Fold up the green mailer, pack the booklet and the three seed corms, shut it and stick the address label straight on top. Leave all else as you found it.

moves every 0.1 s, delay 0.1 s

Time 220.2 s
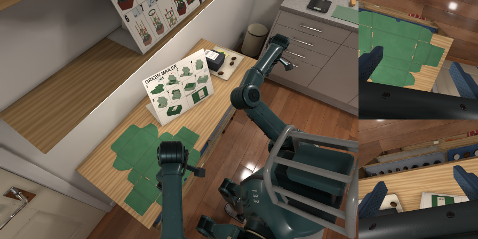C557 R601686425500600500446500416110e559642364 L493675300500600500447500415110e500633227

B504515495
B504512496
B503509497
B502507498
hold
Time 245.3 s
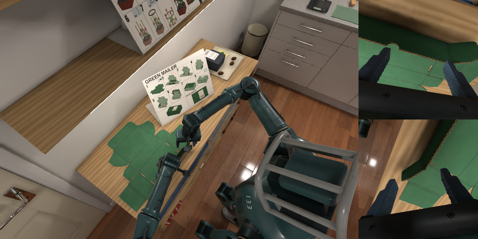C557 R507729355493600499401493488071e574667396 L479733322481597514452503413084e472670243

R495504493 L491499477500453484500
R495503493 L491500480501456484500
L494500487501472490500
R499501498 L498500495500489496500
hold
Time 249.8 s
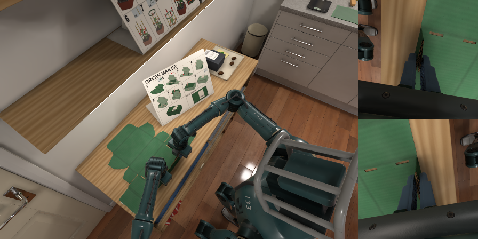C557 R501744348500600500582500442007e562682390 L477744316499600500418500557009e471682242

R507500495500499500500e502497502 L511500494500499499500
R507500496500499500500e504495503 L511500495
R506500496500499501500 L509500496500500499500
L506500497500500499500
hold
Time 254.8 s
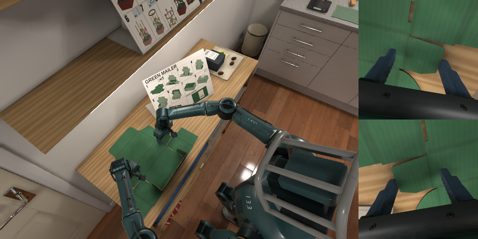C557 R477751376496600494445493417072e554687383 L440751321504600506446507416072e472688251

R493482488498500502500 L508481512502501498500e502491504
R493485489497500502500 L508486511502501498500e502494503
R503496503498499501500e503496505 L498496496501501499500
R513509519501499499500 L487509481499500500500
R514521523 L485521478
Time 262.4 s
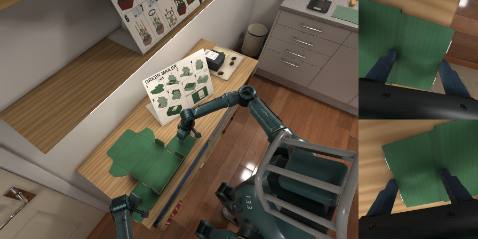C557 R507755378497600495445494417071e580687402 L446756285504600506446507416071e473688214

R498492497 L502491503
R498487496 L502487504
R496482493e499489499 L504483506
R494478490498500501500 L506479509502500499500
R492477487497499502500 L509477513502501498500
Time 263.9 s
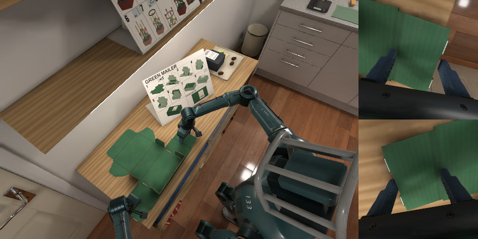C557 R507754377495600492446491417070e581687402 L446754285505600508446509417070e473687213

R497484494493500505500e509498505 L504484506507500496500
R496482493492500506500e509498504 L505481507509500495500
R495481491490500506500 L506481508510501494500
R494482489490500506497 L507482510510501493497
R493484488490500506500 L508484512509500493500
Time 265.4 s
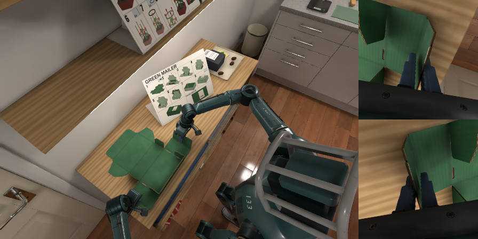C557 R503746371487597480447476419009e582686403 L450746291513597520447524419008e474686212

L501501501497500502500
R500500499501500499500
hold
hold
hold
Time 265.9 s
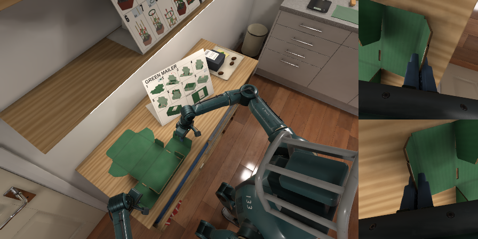C557 R503747372489598484446481418002e581686402 L450747291510598516447519418002e473686213

R499492498501500499500 L501492502498500501500
R498483496503500498500 L503483504497500502500
R495476493503500498500e488485494 L505476507497500502500
R493475490502500498500e488483493 L507474510498500502500e498487510
R491475486 L509475514e498487511
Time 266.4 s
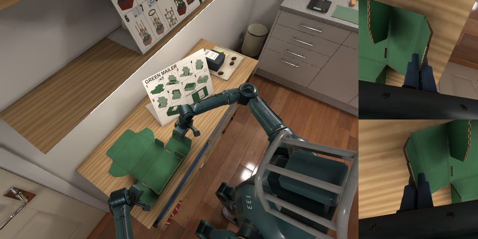C557 R502740370492599488446485417002e578682401 L451740292508599512446515417002e473684215

R489476482500500500500 L511476518500501500500e498487513
R487480479498500501500 L513481520502501499500
R486485479496499502500 L514486521503500498500
R487491481495499503500 L513491519504500497500
R489495484496500503500 L511494516505500497500
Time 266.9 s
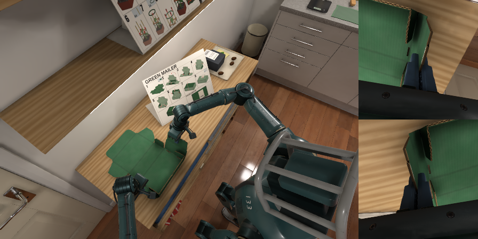C557 R496730360491599486446483418002e571677396 L457730302509599513446516417002e472678222

R493498490497500502500 L507498510
R498500496
R505502507498500502500 L495502493502501499500
R511504516496500503510 L489504484504501498510
R514508522494500504507 L485508478506500496507
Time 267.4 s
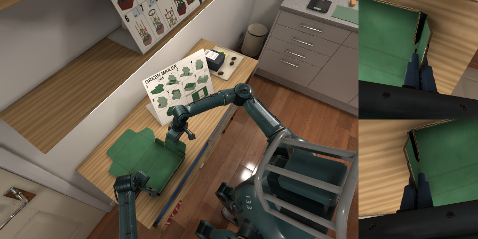C557 R495729359488598482446478418002e571678396 L458730303512598518447522418002e472679222

R515512523493500505519 L485512478508500495519
R513516521492500505500 L486515480508500495500
R512513518492499505519 L488511482508500495519
R510492516e520499507 L488487483e503506488
R508470515499500501505e513485504 L490463485501500499511e504487492
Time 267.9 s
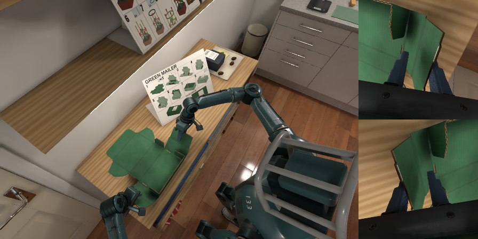C557 R502735369480593469449463422032e585685404 L451735293520593531449537422034e474685210

R501463512503500498500 L502462501494500504500e498476509
R490472510507500495500 L515476520487500509510
R474484506512500491500 L524491537481500512500
R462494503516501489500 L528499543481500513512
R457500500517501489500 L529509543486500512500
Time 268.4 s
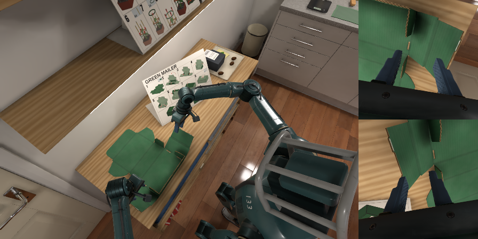C557 R496722375488597480447477418036e580676401 L456721301508599513446515417057e473676219

R458505499516500491496 L528519541493499511514e499492546
R460513497511500494500 L526531538499499509500
R462522495506500497495 L523539534503500508507
R463529493503500499500 L514549524504500505500
R466530493 L505552513
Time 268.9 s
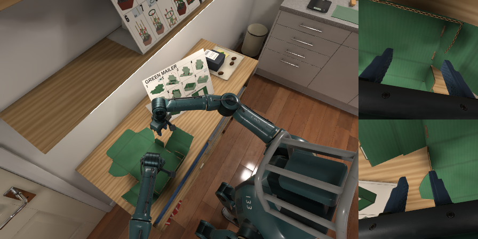C557 R476728373500600499445499416036e552675380 L470735320490599505445499416080e471675242

R479520495501500500500 L500535505
R492509498 L500513501
L500500500
hold
hold
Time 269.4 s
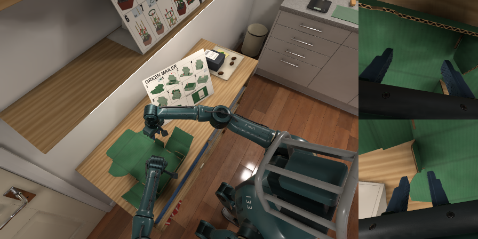C557 R468734371500600500445500416031e543680367 L470747322490599507445500416080e471682245

hold
hold
R499512501500500500493 L497514502
R499525502 L494527503500501500500e500512504
R499532502500500500494 L495528502e500512504
R499529502 L497518501e500506503
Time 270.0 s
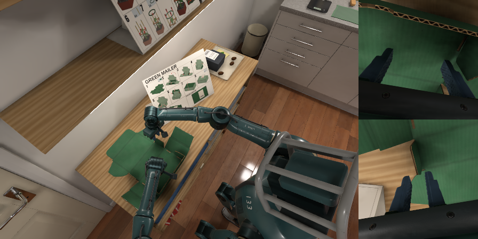C557 R468739372500600500445500416024e543683367 L469753323490599507445500416080e471685246

R500518501500501500494 L500511501
R498508501
R498502501500500500496
L500511500
R499500501500500500497
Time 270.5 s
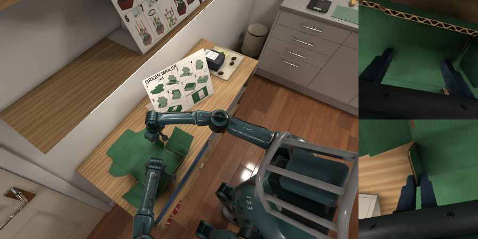C557 R468747372500600500445500417008e542687366 L468755323489599506445499417080e471685247

R499501501
R500502504500500499497
hold
hold
R501501504501501499504
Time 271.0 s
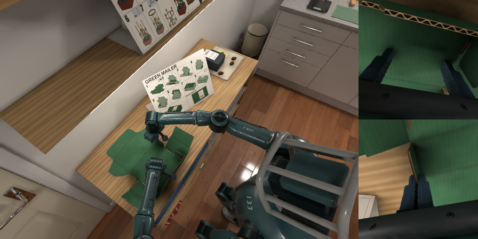C557 R468747371499600499445499416002e543687366 L468755323489599507445499417080e471685247

R500501502
R500499500
R503495497
R507490494
R511487491500500501500e512485521
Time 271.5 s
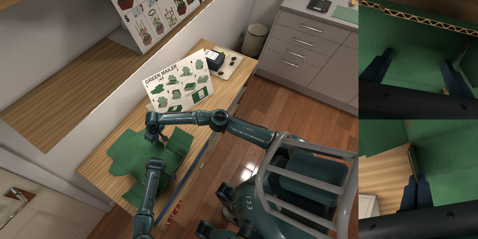C557 R468746371499600501444500417003e544686370 L468755323490599506444499417080e471685246

R513486489501499503500e517483525
R513488488505499508500
R512490488508499513500
R512492488510499517500
R513494487513498521500
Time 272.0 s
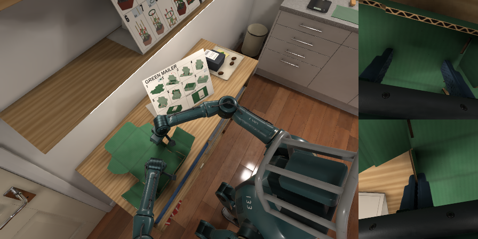C557 R474742368486598511444501417002e553679382 L469755323491599507443501418080e471685246

R515496485516498526500
R516499484517498527500
R516502483516497525500
R515507483511497518500
R514511484504497509500
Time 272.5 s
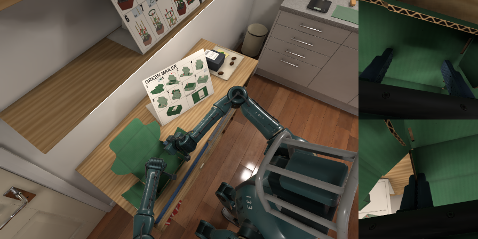C557 R481740363445573540443501418002e563675390 L469755323490599506444500417080e471685247

R512515485
R508517488498497498500e498504499
R505516491
hold
hold
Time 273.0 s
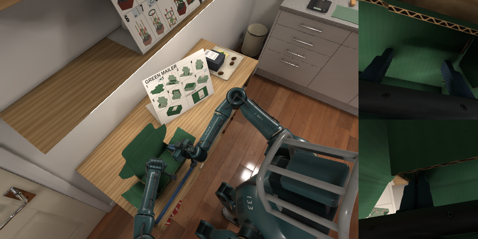C557 R486743360437564544443500418003e563677390 L469755323489599507444499417080e471685247

hold
hold
R502515494
R506519493
R506519494
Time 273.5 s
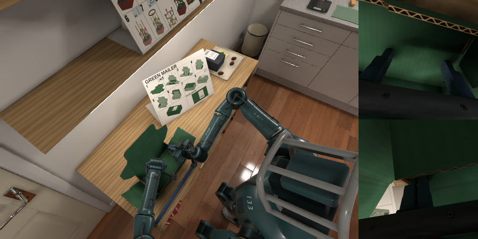C557 R487743359437564544443500418002e563678390 L469755323489599507444499417080e471685247

hold
hold
hold
hold
R498510498498498497490 L498486496500499499491
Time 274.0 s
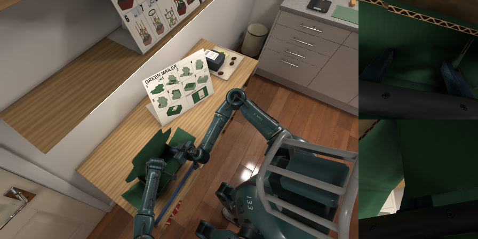C557 R489746358437565543444500417002e563679391 L469755323489599507444499417080e471685247

L497461493500499499482
L497440492e500472484
L497440489502500499488e501472481
L489449482505501497500e501480469
L479459472509501495494e502490454
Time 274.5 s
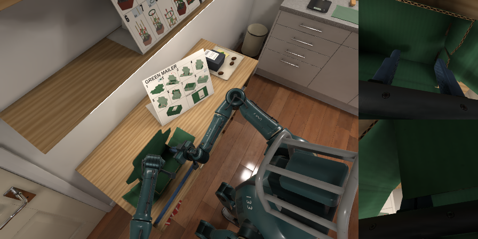C557 R489746358437565542445500417002e563679391 L468735320490599508445501417055e471676241

L472467464513501494500
L469473460515502493495
L468482459515502493500
L467493458514501493500
L467508459512500494500
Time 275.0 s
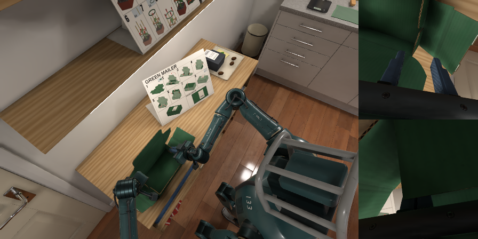C557 R489746358437565542444500417002e563679391 L455718301501595530444525421044e474677214

L468521459511499495496e516515461
L470531462510499496500
L473536468509498497500
L482546486505499498500
L492550505503499498512
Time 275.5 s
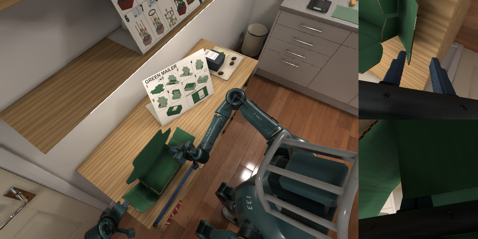C557 R489746358437565542444500417002e563679391 L440728281508587549448545428040e481685196

L504531519508500495500
L512506523515499492515
L515495525518498490500
L516498527519497490500e502509498
L516501528517496492500e502508498
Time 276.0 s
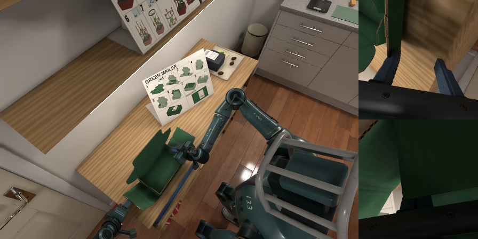C557 R489746358437565542444500417002e563679391 L442740288516575564454563437057e481692196

L516502528514496493500e501508500
L516501527511497495500
L515501526508498496503
L514498524505498498500
L513496523502498500500
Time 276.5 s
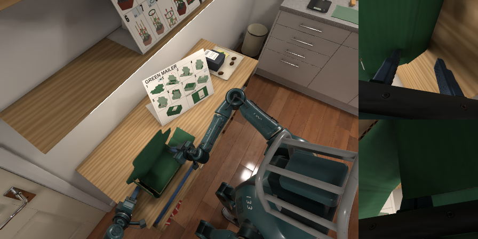C557 R489746358437565542444500417002e563679391 L450740302519556581466581452059e481696197

L511495521500498503500
L510495520498497505500
L509498518495496507500
L509501516492496509496
L507507512485497514500
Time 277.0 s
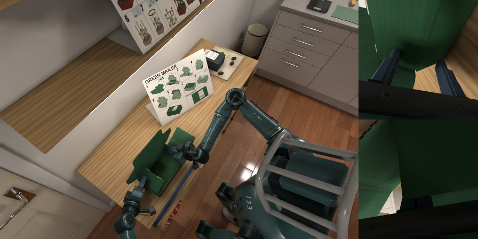C557 R488746358437565542444500417002e563679391 L457737313509559580462577448059e478693201

L503512507479497520492e489473521
L501516504474497525500e488471529
L500518503472497527491e487477539
L498520502473497528500
L498521502477498526490
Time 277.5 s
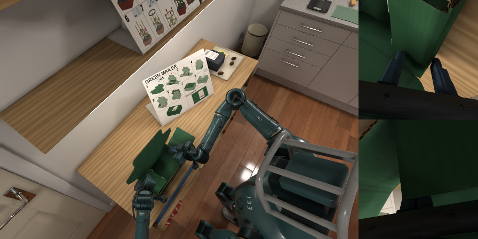C557 R488746358437565543444500417002e563679391 L457741315480581555445537425040e474682212

L496521499486498521500
L496520500495499514490
L495516498500500507490
R500509499 L497510498500501502490
L496510496499501499490
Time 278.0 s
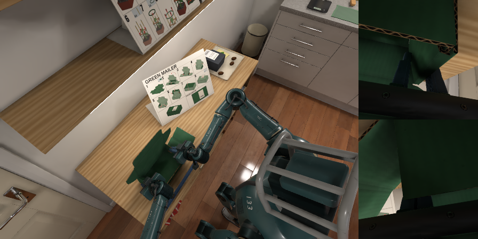C557 R489746358437565542444500417002e563679391 L456746314449578536442500419023e471682224

L496510496498501499490
L496509496497501500490
L497509497497501500491
hold
hold
